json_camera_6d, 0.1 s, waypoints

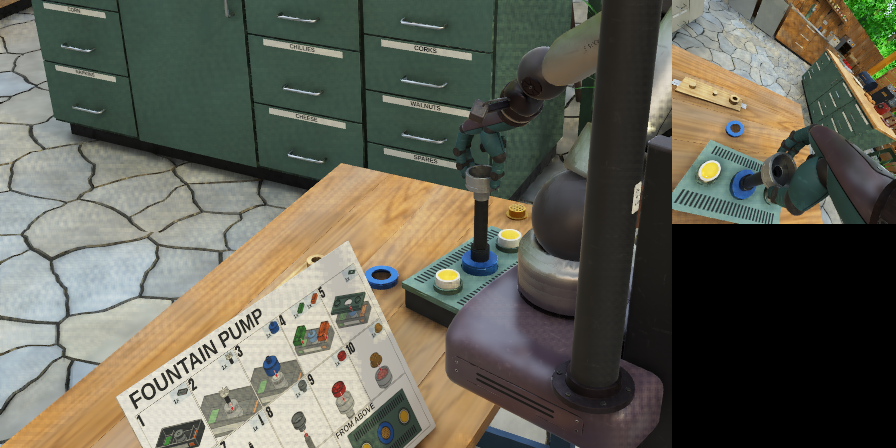R 235 -80 1684, 6 86 51, -58 -39 72, 43, tips 15 16 124, 24 74 125, 6 74 125, -9 34 68, -19 34 62. Base. Camera 1017, -4 -86 -50
{"arm": {"position": [0.235, -0.080, 1.684], "rotation": [-0.812, 0.341, -0.473, -0.580, -0.389, 0.716], "gripper": 0.043, "thumb": [0.015, 0.016, 0.124], "index": [0.024, 0.074, 0.125], "middle": [0.006, 0.074, 0.125], "ring": [-0.009, 0.034, 0.068], "little": [-0.019, 0.034, 0.062]}, "base": [0.000, 0.000, 0.000]}

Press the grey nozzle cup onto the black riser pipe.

{"arm": {"position": [0.237, -0.066, 1.690], "rotation": [-0.814, 0.333, -0.477, -0.579, -0.390, 0.716], "gripper": 0.028, "thumb": [0.018, 0.059, 0.109], "index": [0.021, 0.051, 0.118], "middle": [0.006, 0.052, 0.117], "ring": [-0.009, 0.034, 0.067], "little": [-0.018, 0.034, 0.062]}, "base": [0.000, 0.000, 0.000]}
